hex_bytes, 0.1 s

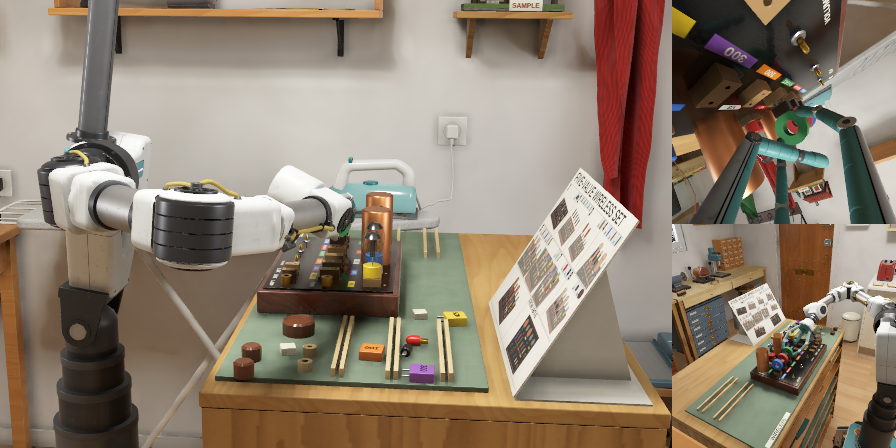R 8 413 1699, 25 42 87, -35 -80 49, 62, tips 0 54 154, 27 10 204, -28 11 205. Base. Camera 527, 0 23 97, 100 -1 0

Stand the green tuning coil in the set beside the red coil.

80B7EB80C800800800BA0800800800800800800800800800800800800
